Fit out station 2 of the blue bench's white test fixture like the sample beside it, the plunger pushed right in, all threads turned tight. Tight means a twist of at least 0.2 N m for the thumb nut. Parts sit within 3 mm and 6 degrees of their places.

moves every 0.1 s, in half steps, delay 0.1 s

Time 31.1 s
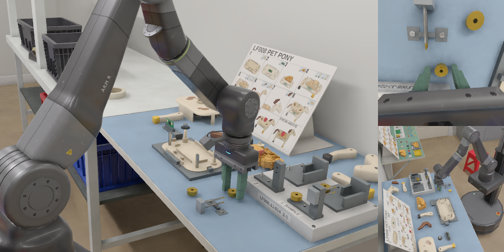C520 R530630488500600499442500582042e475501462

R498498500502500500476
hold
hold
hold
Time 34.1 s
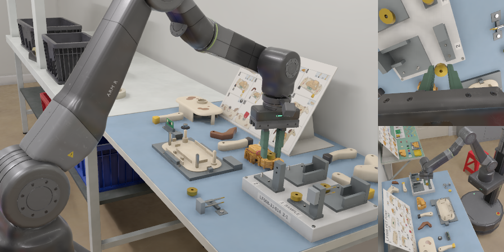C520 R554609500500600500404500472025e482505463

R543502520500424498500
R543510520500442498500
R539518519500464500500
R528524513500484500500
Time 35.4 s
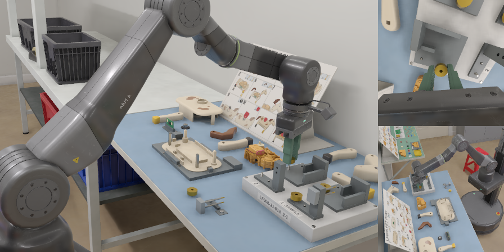C520 R568615507500600500436500423025e492517470

R498510500
R498508500
R498508500
R498506500
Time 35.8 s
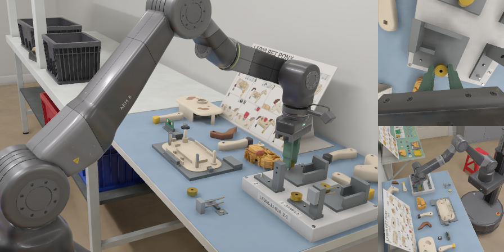C520 R568618507500600500436500423025e493518470

R498506500
R499504498
hold
R498498500
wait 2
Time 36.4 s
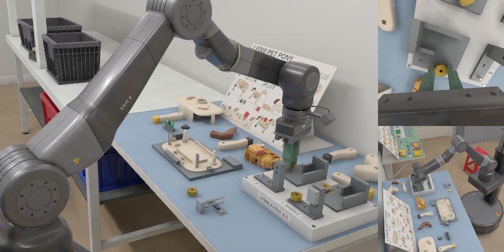C520 R568618507500600500436500423025e493518470

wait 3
R499498498500542500500
R499498498500586500500
R498498500500604500500
R498498500500604500500
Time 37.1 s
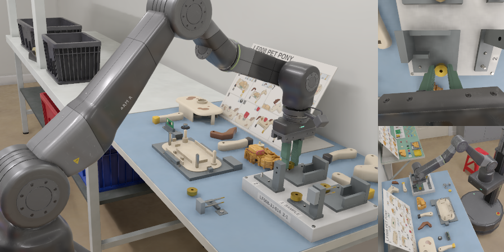C520 R568618507500600500411500454024e493518470

R498498500500604500500
R498498500500606500500
R498498500500606500500
R500498500500606500500
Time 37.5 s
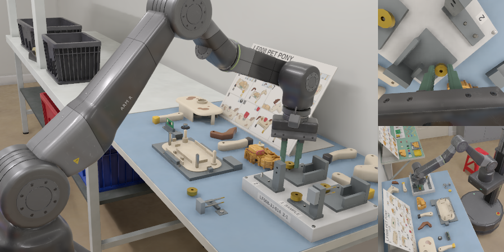C520 R568619507500600500408500539024e493518470

R500498500500606500500
R500498498500606498500
R500498498500604498500
R500500498500604500504
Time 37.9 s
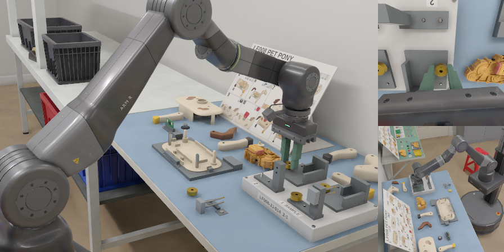C520 R568619507500600500453500588024e493518470

R500500498500606500500
R500500498500606500500
R500500498500606500500
R500500498500606500500
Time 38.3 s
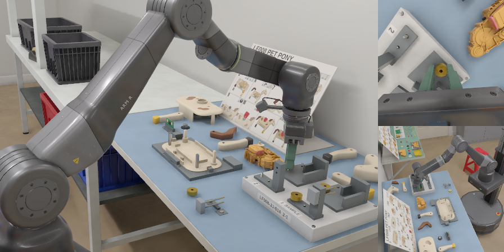C520 R568619507499600500538500593024e493518470

R500500498500606498500
R500500498498604500500
R500500498500604500500
R499500498500606498500
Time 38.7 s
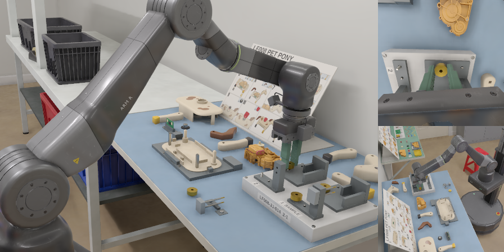C520 R568619507499600500587500549024e493518470

R499500498498606500500
R499500498500606500500
R499500498500606500500
R499500498500598500510
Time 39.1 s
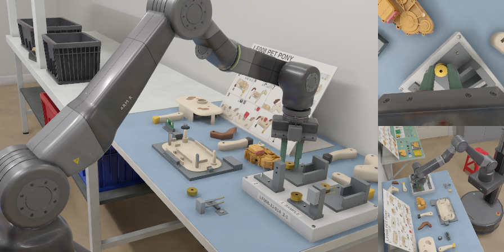C520 R568619507500600501596500473024e493518470

R499500498498562500500
R499500498498524500500
R499500498500504500500
hold
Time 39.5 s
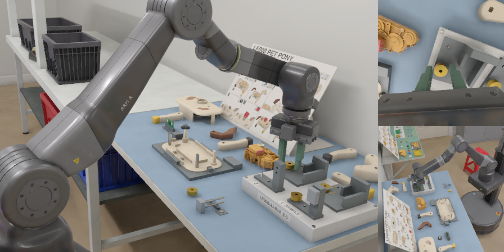C520 R568619507500600500579500439034e493518470

hold
hold
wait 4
R498498500500454500500
R498498500500406500500
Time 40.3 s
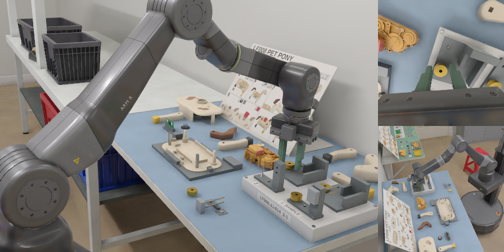C520 R568619507500600500581500442034e493518470

R498498500500388500500
R498498500500388498500
R498498500500386498500
R496496499500386500500
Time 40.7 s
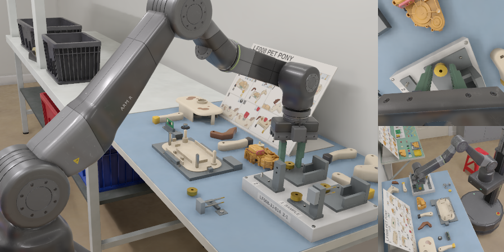C520 R568619507500600500598499520034e493518470

R496498499500388500500
R498498500500388500500
R498498500500386500500
R498498500500386500500
